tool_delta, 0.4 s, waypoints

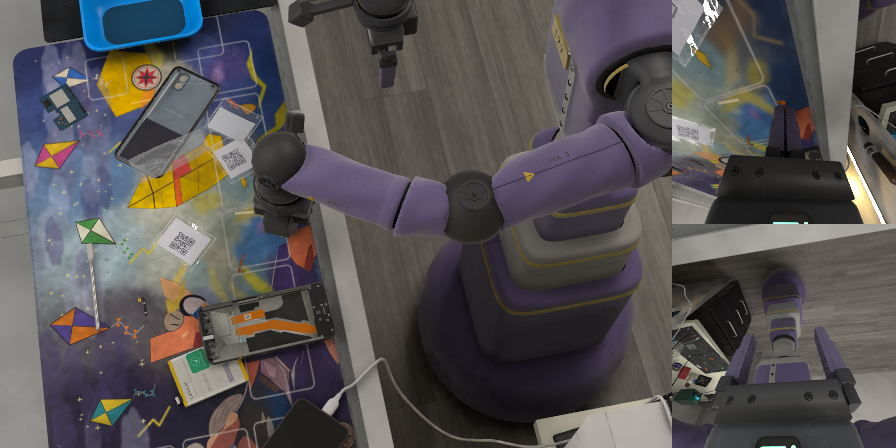R 42 1193 772, 0 100 0, -19 0 98, 68. L -77 1308 589, 0 100 0, 97 0 -25, 1. Camera 1323, -1 91 41, 100 1 0

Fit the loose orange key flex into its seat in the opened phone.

R501500500 L499500489500500500504
